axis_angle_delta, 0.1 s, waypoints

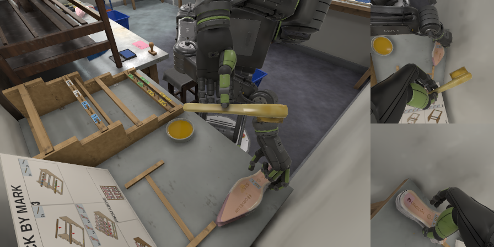R 595 179 874, 31 -20 -93, 52 85 -1, 57, tips 12 11 125, 21 84 126, 4 84 125, -10 40 67, -21 39 60. L 641 32 1161, 90 25 -35, 39 -9 92, 4, tips 13 -38 123, 21 -55 127, 5 -58 125, -12 -58 120, -28 -65 110. Base. Camera 901 40 1387, -63 -21 -75, -31 95 -1

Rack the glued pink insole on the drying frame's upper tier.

right position: 0.0 0.0 0.0; rotation: 0.64 -0.43 0.64 0.7; thumb: 0.0 0.0 0.0; index: 0.0 0.0 0.0; middle: 0.0 0.0 0.1; ring: 0.0 0.0 0.0; little: 0.0 0.0 0.1
left position: 0.0 0.0 -0.1; rotation: -0.41 -0.54 0.74 0.7; gripper: 0.0; thumb: 0.2 -1.2 -0.4; index: -0.1 0.8 -0.2; middle: -0.1 0.0 0.1; ring: 0.0 0.2 -0.1; little: 0.0 0.0 0.0
base: 0.0 0.0 0.0
